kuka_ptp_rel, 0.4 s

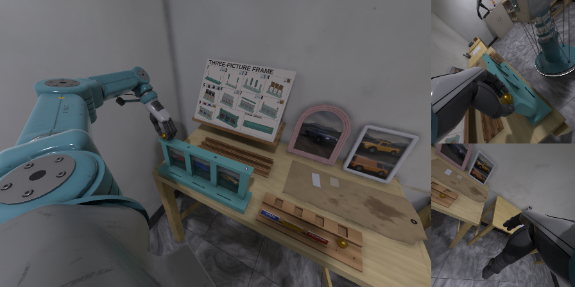R joints 65 90 -48 139 69 -73 53, 396 -334 283, 0 0 -100, 100 0 0, 96, tips 15 -12 123, 21 106 124, 4 106 125. L joints 96 89 -102 54 132 -93 -110, 315 625 193, 0 1 -100, -31 95 1, 28, tips 15 -25 124, 22 -68 125, 4 -67 124. Torso joints 318. Base. Head 51 39. Camera 118 66 606, 49 60 -63, 77 -64 0

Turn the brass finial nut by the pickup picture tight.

R: PTP_REL {A1 0.21, A2 -0.06, A3 -0.25, A4 -0.04, A5 -0.05, A6 -0.01, A7 0.00}
L: PTP_REL {A1 1.09, A2 17.95, A3 1.37, A4 28.15, A5 -11.46, A6 32.30, A7 49.30}
L: GRIP(31.1)
L: SET_thumb({thumb_x -0.2, thumb_y 1.0, thumb_z 0.0})
L: SET_index({index_x -1.0, index_y -2.0, index_z 0.0})
L: SET_middle({middle_x 0.0, middle_y -2.3, middle_z 1.1})
